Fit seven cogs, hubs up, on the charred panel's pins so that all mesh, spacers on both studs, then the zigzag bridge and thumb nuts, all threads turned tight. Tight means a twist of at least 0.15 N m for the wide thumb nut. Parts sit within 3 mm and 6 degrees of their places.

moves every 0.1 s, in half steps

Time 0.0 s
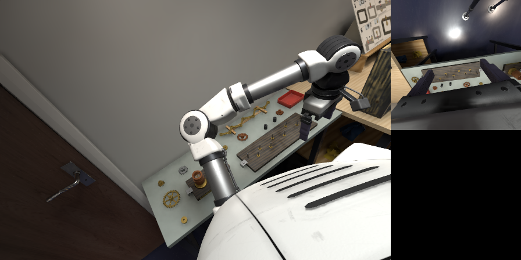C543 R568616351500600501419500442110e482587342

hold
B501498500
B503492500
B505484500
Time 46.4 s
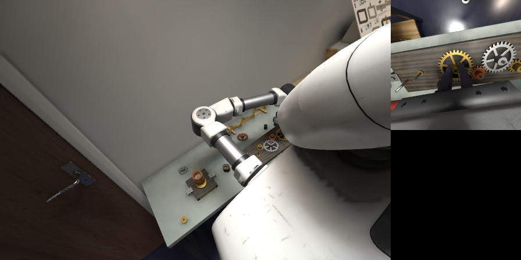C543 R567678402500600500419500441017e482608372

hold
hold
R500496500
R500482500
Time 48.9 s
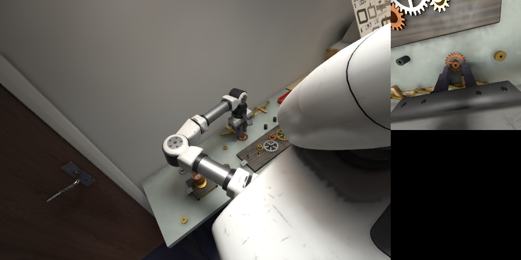C543 R518678414499600500416500445029e456613348

R503536500498500499500
R500528500
R500516500
R500506500
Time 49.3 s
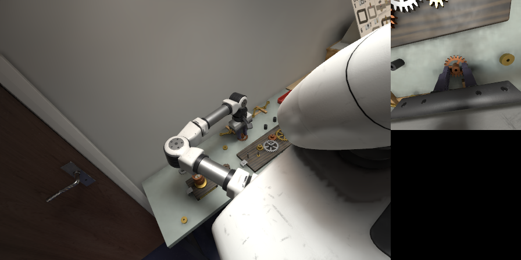C543 R518683414500600499416500445029e456616348

hold
R500500500500500500471
hold
hold
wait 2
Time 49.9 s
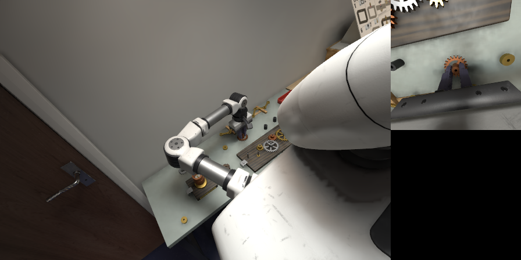C543 R518683414500600499416500445017e456616348

hold
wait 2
R500480500
R500460500500502500500
R500432500
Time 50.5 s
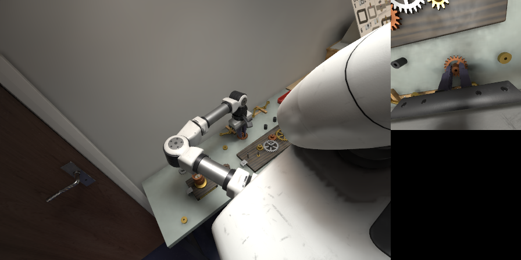C543 R518679414500600500416500446017e456614348

R499420494500504500500
R507424478500504500500
R515444456500504500500
R525470429500504500500
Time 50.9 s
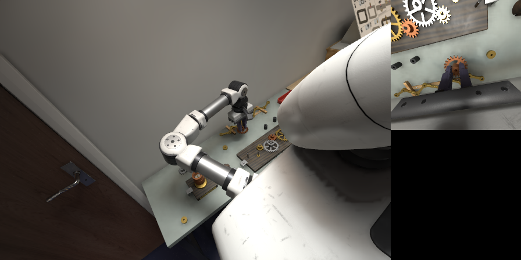C543 R519665410500600500415500448017e456607345

R530488408500506500500
R534500393500506500500
R535504392498506499500
R532508402498506499500
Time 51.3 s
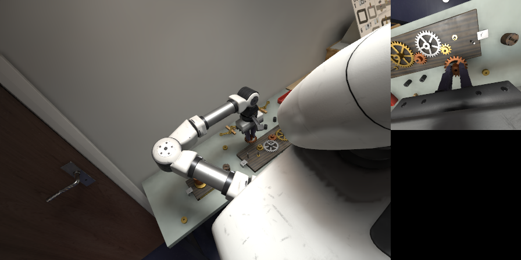C543 R526664390500600501413500451017e452605336

R527516420
R517522450498502499500
R508526476
R503518492
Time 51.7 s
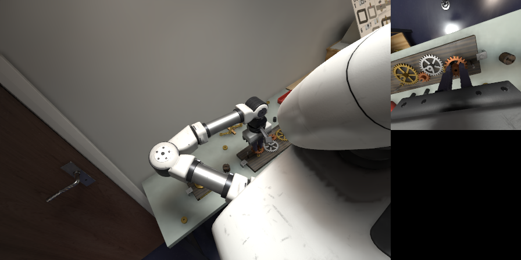C543 R530668379500600500412500453017e451606334

R502510497
R502502501
hold
hold
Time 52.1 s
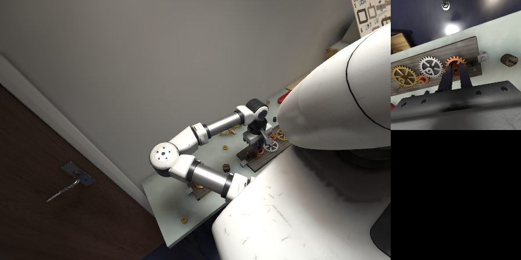C543 R530669379500600500412500453017e451606334

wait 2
R500504500
R500508500
R500510500500498500500
R500510500
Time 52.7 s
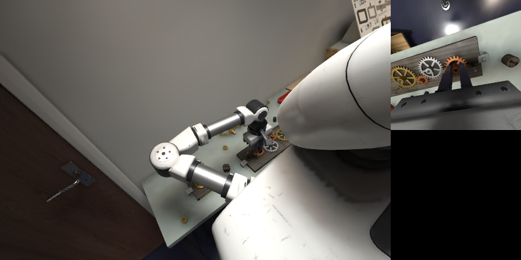C543 R530671379500600500412500453017e451607334

R500510500
R500510500
R500510500
R500512500
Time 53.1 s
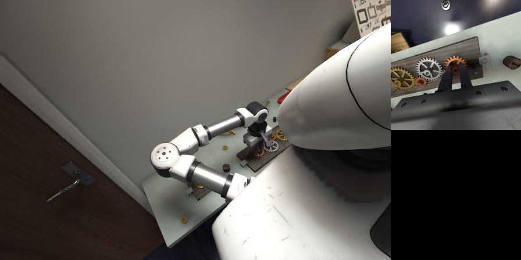C543 R530673379500600500412500452017e451608335

R500510500
R500510500
R500510500
R500512500
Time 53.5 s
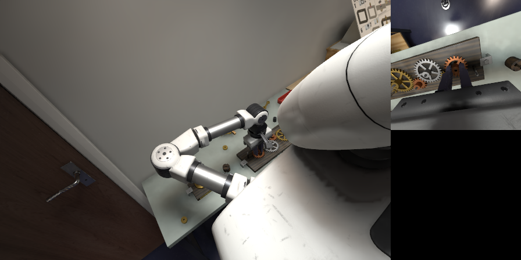C543 R530675379500600500412500452017e450609335

R500510500
R500510500
R500510500
R500510500
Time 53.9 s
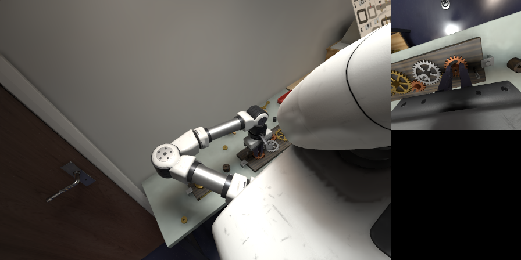C543 R530678379500600500412500452017e450610335

R500506500
hold
hold
R500500500
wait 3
R500500500500500500512
hold
hold
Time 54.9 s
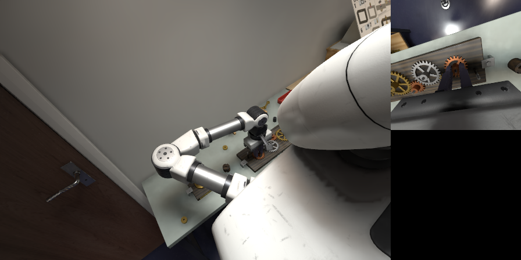C543 R530678379500600500412500452017e450610335

hold
hold
hold
R500494500
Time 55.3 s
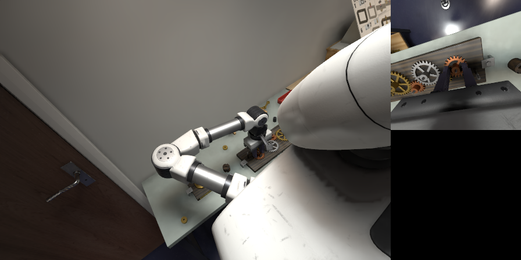C543 R530678379500600500412500452029e450610335

R500480500
R497460500
R493440500
R478436499500498500500
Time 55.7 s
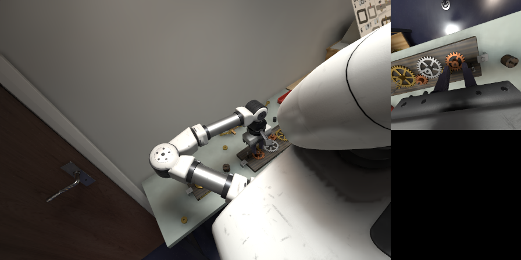C543 R529669378500600500412500452029e450607333

R453452500
R428474499500498500500
R407490498500498500500
R395498497500498500500
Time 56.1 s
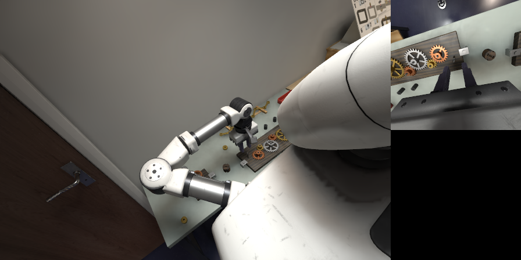C543 R513664378500600500413500451029e446607320

R390500498500498500500
R390500498500498500500
R390500498
R391500497500496503500
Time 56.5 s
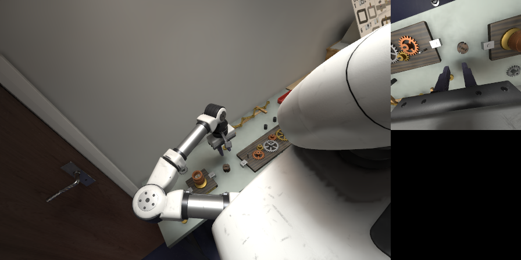C543 R491664377501600500413501450029e442612302

R390502498
R390502498
R390502498500498500500
R390500498
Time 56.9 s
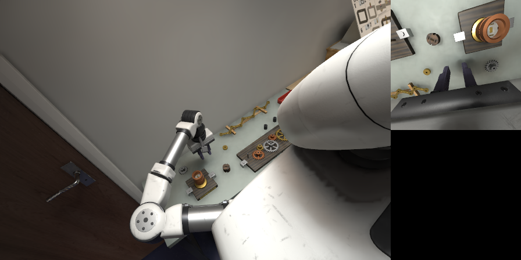C543 R468664377501600500415501448029e442616291

R390500498500496500500
R390504498500496503500
R392512498
R402526498
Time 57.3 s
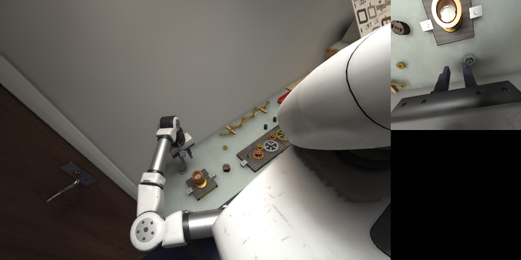C543 R446665376500600500415500447029e442618286

R422544497500498500500
R448554499
R474550501
R492534501500498503500
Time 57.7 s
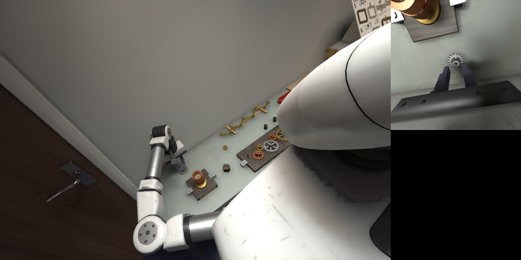C543 R437675376501600500416501446029e442623285

R499516502
hold
hold
R503516500
R503530500
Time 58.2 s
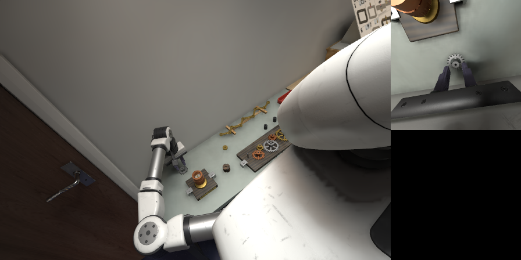C543 R437677376500600500416500445029e442624285

R500536500
R500528500
R500516500
R500506500
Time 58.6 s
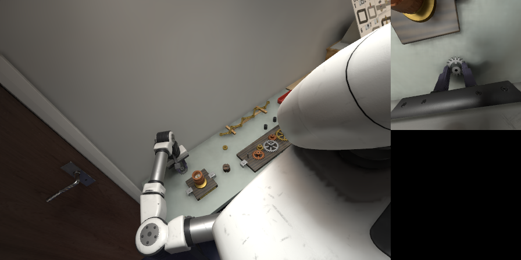C543 R437683376500600500416500445029e442627285

hold
R500500500500500500471
hold
hold
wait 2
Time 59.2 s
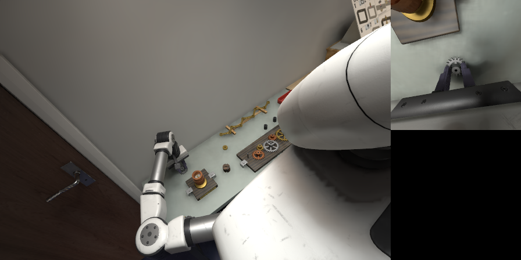C543 R437683376500600500416500445018e442627285

hold
hold
hold
R500480500
R502458501500502500500
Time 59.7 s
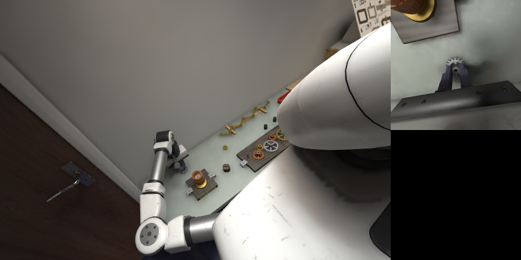C543 R437681376500600500416500445017e442627285

R510430503
R527416507500502500500
R553418516500504500500
R578436523
